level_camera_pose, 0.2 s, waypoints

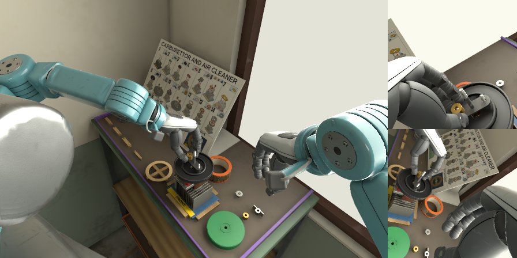R 147 355 283, 0 100 0, -16 0 99, 23, tips 15 28 124, 23 65 125, 7 65 126. L 4 454 438, 20 97 -15, -74 5 -67, 12, tips 16 -34 124, 23 -62 125, 6 -61 125. Base. Camera 620, 2 64 77, 100 -4 0
R537589321500600500484500599023t500500500i500500500m500500500 L501613359520597485426505433012t500500500i500500500m500500500 B500500500

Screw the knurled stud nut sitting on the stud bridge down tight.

L501613359525597496466505406012
